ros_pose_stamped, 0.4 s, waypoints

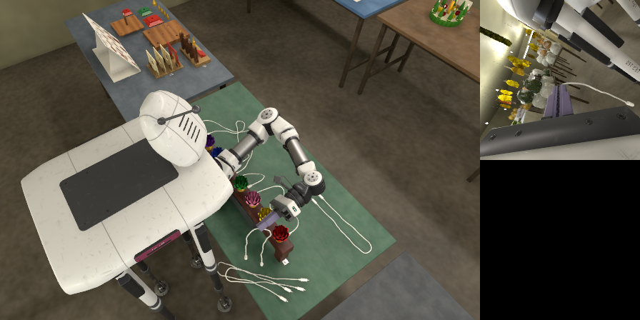R 273 -289 1278, -98 -2 -19, 13 67 -74, 2. Base. Camera -8 -602 2248, 32 47 -82, 81 -58 -2
pose: {position: {x: 0.2732, y: -0.2892, z: 1.2778}, orientation: {x: -0.310, y: -0.707, z: 0.267, w: 0.577}}
gripper: {position: 0.0021}
base: {forward: 0.0000, left: 0.0000, turn_left: 0.000}

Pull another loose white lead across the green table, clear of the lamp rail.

pose: {position: {x: 0.2732, y: -0.2891, z: 1.2776}, orientation: {x: -0.311, y: -0.708, z: 0.267, w: 0.575}}
gripper: {position: 0.0000}
base: {forward: 0.0001, left: -0.0004, turn_left: 0.000}
